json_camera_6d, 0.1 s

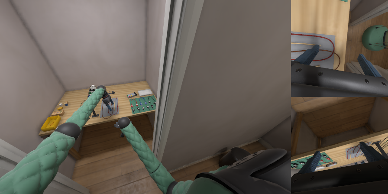R -204 247 872, -26 30 92, -95 11 -30, 110. L -362 101 1042, 32 82 48, 13 46 -88, 110. Base. Camera 1650, 0 -79 -61
{"right": {"position": [-0.204, 0.247, 0.872], "rotation": [0.189, 0.947, -0.261, -0.947, 0.106, -0.303], "gripper": 0.110}, "left": {"position": [-0.362, 0.101, 1.042], "rotation": [0.940, -0.338, -0.042, 0.127, 0.461, -0.878], "gripper": 0.110}, "base": [0.000, 0.000, 0.000]}

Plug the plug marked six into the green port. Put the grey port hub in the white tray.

{"right": {"position": [-0.204, 0.247, 0.873], "rotation": [0.190, 0.946, -0.261, -0.947, 0.106, -0.302], "gripper": 0.110}, "left": {"position": [-0.363, 0.101, 1.042], "rotation": [0.940, -0.338, -0.042, 0.127, 0.461, -0.878], "gripper": 0.110}, "base": [0.022, 0.014, -0.020]}
